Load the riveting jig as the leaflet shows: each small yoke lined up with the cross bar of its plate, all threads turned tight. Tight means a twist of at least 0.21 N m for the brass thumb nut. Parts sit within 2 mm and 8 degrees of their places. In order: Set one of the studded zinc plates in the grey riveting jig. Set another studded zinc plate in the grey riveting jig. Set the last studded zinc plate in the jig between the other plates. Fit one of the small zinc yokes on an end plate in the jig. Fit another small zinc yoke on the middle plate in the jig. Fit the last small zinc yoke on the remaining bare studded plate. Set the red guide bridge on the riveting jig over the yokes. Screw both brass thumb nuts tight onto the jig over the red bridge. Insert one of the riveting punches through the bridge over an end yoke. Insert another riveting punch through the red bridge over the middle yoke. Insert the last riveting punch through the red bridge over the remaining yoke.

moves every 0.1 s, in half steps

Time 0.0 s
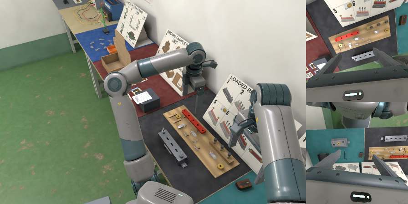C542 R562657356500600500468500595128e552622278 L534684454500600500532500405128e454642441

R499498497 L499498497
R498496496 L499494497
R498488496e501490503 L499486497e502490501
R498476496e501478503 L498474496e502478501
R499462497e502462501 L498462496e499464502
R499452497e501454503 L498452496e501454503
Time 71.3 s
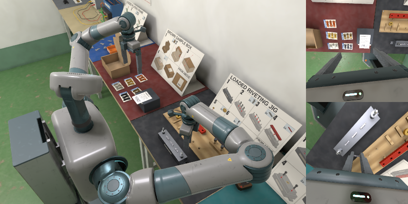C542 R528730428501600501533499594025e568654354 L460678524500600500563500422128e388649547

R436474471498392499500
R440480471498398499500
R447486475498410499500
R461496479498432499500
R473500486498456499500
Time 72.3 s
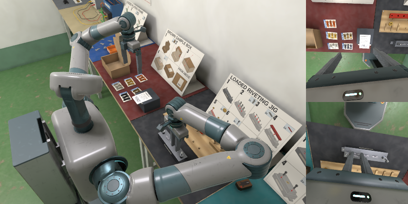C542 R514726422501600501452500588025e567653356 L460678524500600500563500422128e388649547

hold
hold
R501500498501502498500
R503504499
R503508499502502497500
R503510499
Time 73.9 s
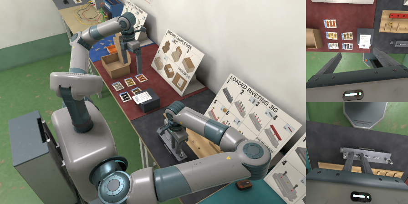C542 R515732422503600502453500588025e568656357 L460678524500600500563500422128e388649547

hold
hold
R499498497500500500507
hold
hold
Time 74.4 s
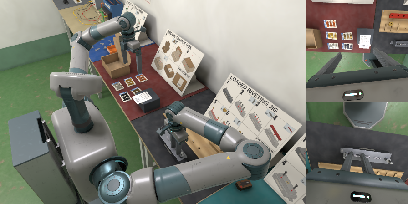C542 R515732422503600501453500588032e568656357 L460678524500600500563500422128e388649547

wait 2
R498492499
R500482500500502500500
R505472508500508500500
R513470522502522501500
R525478548502542501500
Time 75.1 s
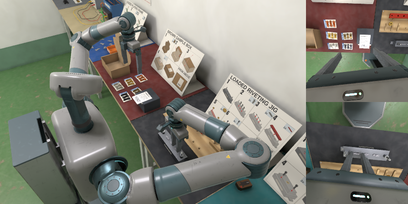C542 R516729423503600501456500590032e567653358 L460678524500600500563500422128e388649547

R540488573501564503500
R552500596501582503500e488498556
R560508610501596503500
R565510618502602501500
R566510619503604499500
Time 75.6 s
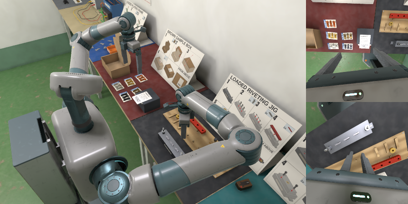C542 R527728446501600499519501598032e564653370 L460678524500600500563500422128e388649547

R566512619503604499500
R564514615503602499500
R557516604503592499500
R546516586503576499500
R532514559504552498500
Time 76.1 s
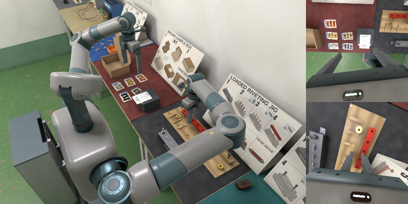C542 R539731469499600499577501564032e557657388 L460678524500600500563500422128e388649547

R520512533504530498500
R509508512
hold
hold
hold
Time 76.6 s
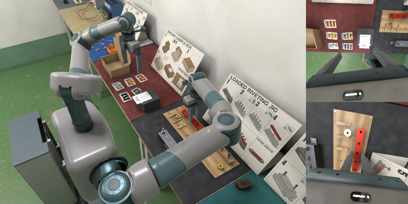C542 R543733475500600500587500548032e556658391 L460678524500600500563500422128e388649547

R500512500500502500504
R499524502
R499532502
R500530500
R500518500
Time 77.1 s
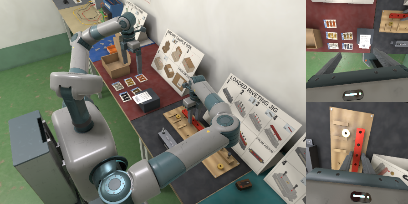C542 R543739476500600500588500548036e556661392 L460678524500600500563500422128e388649547

R498508499
hold
hold
hold
R499498497500500500464
hold
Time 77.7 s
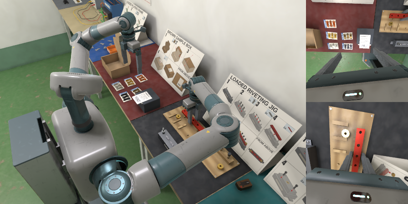C542 R543739476500600500588500548034e556662392 L460678524500600500563500422128e388649547

hold
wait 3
R497490493
R493482489
R480468472e508474479
R463460452
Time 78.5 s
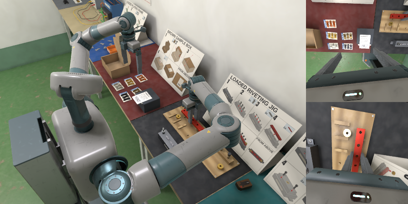C542 R542737474500600500588500548028e556660391 L460678524500600500563500422128e388649547

R444452427
R428452406
R421452394
R417456390
R417456390
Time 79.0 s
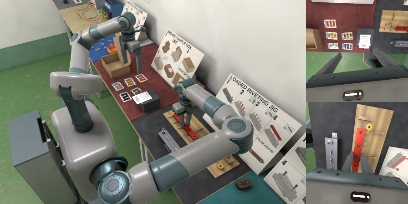C542 R529728457501600501588499548028e561651377 L460678524500600500563500422128e388649547

R417458390e508460447
R425464399e505464456
R436474413e502468466
R454486437e501482479
R471496462e501496491
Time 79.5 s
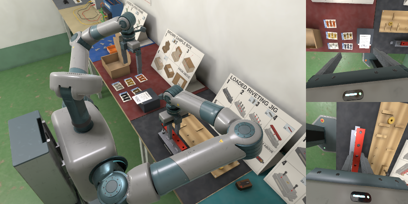C542 R512721435501600500588499548028e563643367 L460678524500600500563500422128e388649547

R485498482
hold
R498498496
hold
hold
R501500498
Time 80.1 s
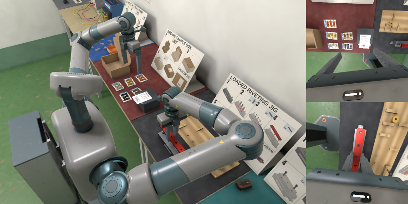C542 R510721432500600500588500548028e563643367 L460678524500600500563500422128e388649547

R504504498
R504506498498500499500
R503508499
R501506498
R499506497
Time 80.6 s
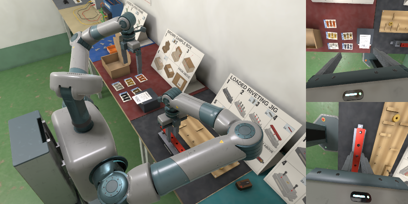C542 R511723432500600499588500548028e563644367 L460678524500600500563500422128e388649547

R499506497
R499506497
R499506497
R499506497
R499506497
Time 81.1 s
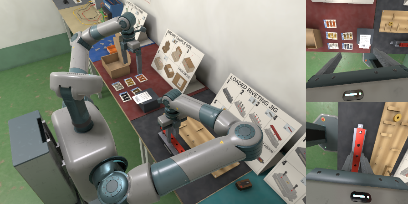C542 R511725432500600499588500548028e563645367 L460678524500600500563500422128e388649547

R499506497
R499504497
hold
R499502497
hold
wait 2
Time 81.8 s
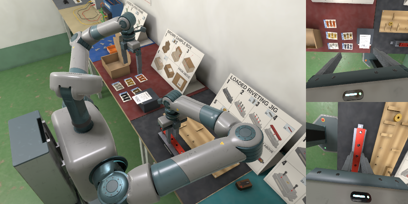C542 R511726432500600500588500548028e564646367 L460678524500600500563500422128e388649547

R498500496
R498500496498498499500
R498500499
hold
R501496498
hold
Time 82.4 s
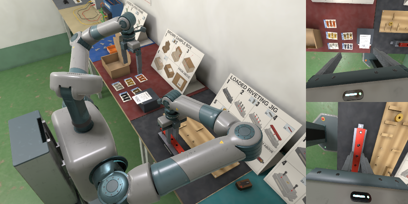C542 R511726432500600499588501548028e563646368 L460678524500600500563500422128e388649547

R502496497
hold
R500498496
hold
R499498495
hold
R498498496
hold
R499500497
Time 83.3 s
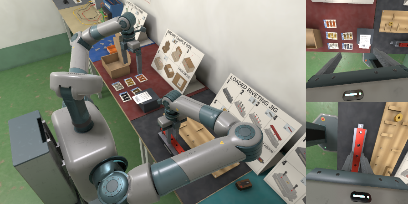C542 R511726432500600499588500548028e563646368 L460678524500600500563500422128e388649547

R499502497
R499506497
R499506497
R499508497
R499508497
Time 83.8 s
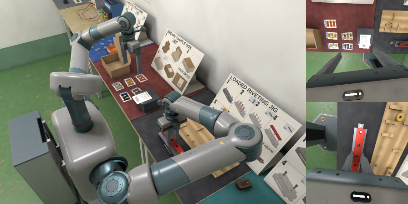C542 R511728432500600499588500548028e564647368 L460678524500600500563500422128e388649547

R499510497
hold
hold
R499500497
hold
hold
R499498497
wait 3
R499498497500500500510 L514510488500500500460
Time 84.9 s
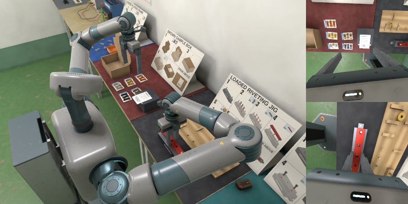C542 R511729432500600499588500548028e564648368 L460678524500600500563500422128e388649547

R499498497500500500508 L530524476500500500460
R499494497 L558548462500498500460
R502488497 L580568448
R507476492502498501500 L598584437500496500500
R517468487502496501500 L605590430
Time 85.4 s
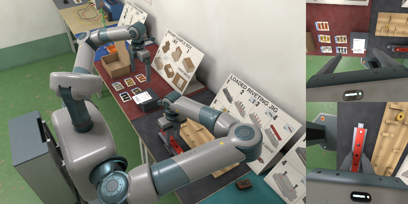C542 R511727432500600499587500549036e564647367 L473690516499600500564501423116e401649548

R541470474502492501500 L609592427499496497460e614510496
R569480459500486500500 L609592427499496497460e617514491
R597496444500480500500 L611594427499496497460e623520485
R616508434500476500500 L613594428499496497486e627528478
R626518429501474498500 L613594428
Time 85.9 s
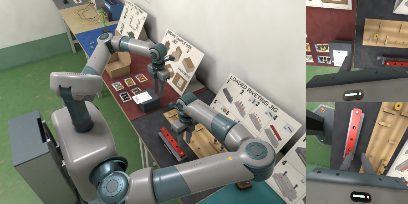C542 R528724423500600499581501559036e567649349 L498711501499600500566501425035e428652546

R627526427501472498500 L609594430502496497500
R626530426501472498500e502534387 L602590435
R625532428500474500500 L591584441499496497500
R613532435500476500500 L568564457
R596532445499480497500 L542544472499498497500
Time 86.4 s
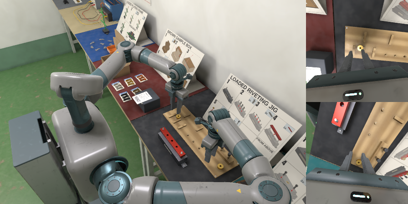C542 R554730409499600500569500573036e568657324 L519730488499600500568501427035e453661538

R566526463499486497500 L520522486
R539518477499490497500
R518510490
hold
hold
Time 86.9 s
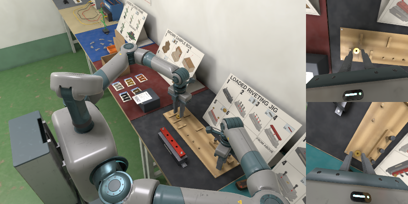C542 R566735403500600500561500579036e568660318 L523734485500600500568500427035e455663537

R498498499 L500498500
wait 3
R497496501 L497500501
R496496502 L496500502
hold
hold
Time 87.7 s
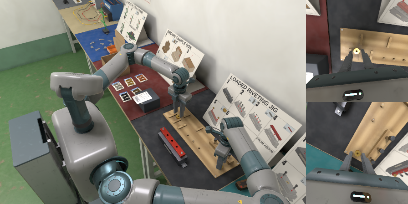C542 R566735403500600500562500579036e568660318 L523734486500600500568500427035e455663537

hold
hold
R499510502 L499510502
R499522502 L499520502
R499530502 L499528502
R500528500 L497524501
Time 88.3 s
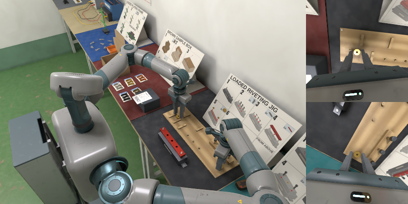C542 R566738403500600500561500579036e568662319 L523737486500600500568500427035e455665537

R500518500 L497516498
hold
L498500499
hold
hold
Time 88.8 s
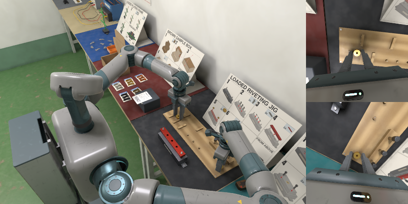C542 R566741403500600500562500579036e568663319 L523740486500600500568500427035e455666537

R498498499502500501464 L500498500500500500465
hold
L498498499
hold
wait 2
R495492501500498500500 L497490501
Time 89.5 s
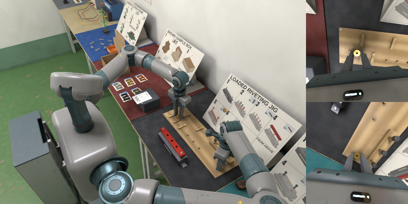C542 R566741403500600501562500579025e568663318 L523740486500600500568500427027e455666537

R490484501500492500500 L497482498
R475472506500472500500 L493468491501496498500
R461464511501452498500e501478517 L485456482501492498500e503470495
R440460518499426497500 L469448458500480500500
R426460523498408499500 L451442434499468502500
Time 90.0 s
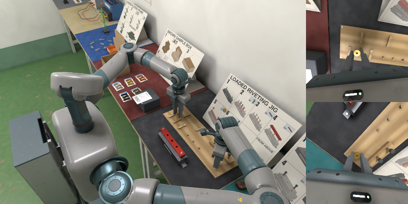C542 R562736405500600501544499590025e568660320 L522734484501600500571500429027e455661537

R415460526500396500500 L433442409499454502500
R412460527499390502500e505480547 L424442394500446500500
R411460524500390500500e502478550 L422448393499446502500
R411460524500390500500e501478557 L429454401499450502500
R412460527500390500500e502482559 L445468425497462501500
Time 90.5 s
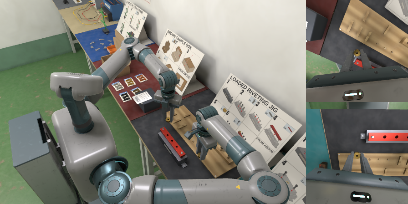C542 R541727411501600501457500590025e569655331 L506721461501600501593500463027e460651532

R414462528499390502500e499482567 L464482448497474501500
R419466526499396502500e499484564 L479490473
R427472521500408500500e497490559 L490496489499494502500
R444482516500432500500e497496547
R462490510500454500500e499496529
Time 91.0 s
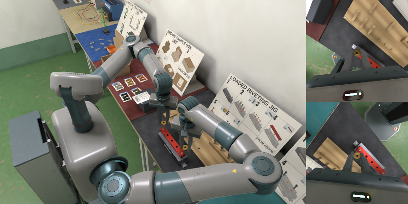C542 R524720416500600500407500536025e568651344 L501719455500600500597500474027e463648530

R479496504500476500500e500500516
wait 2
R498498499
hold
L498498496
R499500495 L497500493
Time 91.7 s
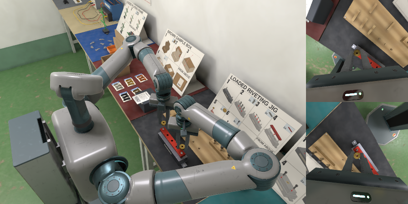C542 R522720417500600500403500526025e568651346 L501719455500600500597500474027e463648530

R498502492 L497502489
R497504489 L496504488
R497504489 L496504488
R497504489 L496506488
R496504491 L496506488
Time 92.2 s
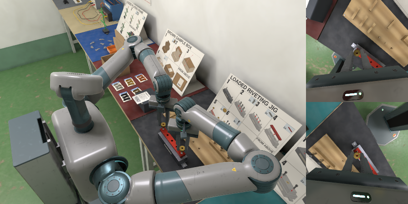C542 R522721415500600500403500526025e568652344 L501720453500600500597500474027e465648529

R496504491 L497504489
R495504492 L498502492
R497504493 L499504495
R498504496 L498504496
R498506499 L497506498
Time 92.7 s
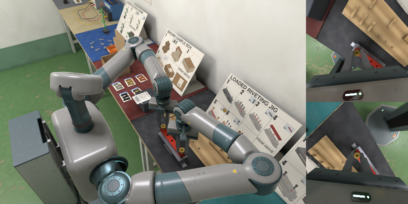C542 R521722413500600500403500526025e569653343 L501721451500600500597500474027e466649528

R498506499 L497506501
R498506499 L497506501
R498506499 L498506499
hold
hold
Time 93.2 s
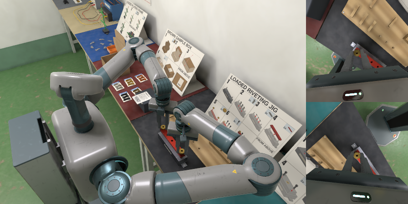C542 R521724413500600500403500526025e569654344 L500722451500600500597500474027e466650528

hold
hold
R498500499500504500500 L498502499500504500500
R498500499500528500500 L498500499500530500500
R498500499500560500500 L498500499500560500500
R498500499500582500500 L498500499500584500500
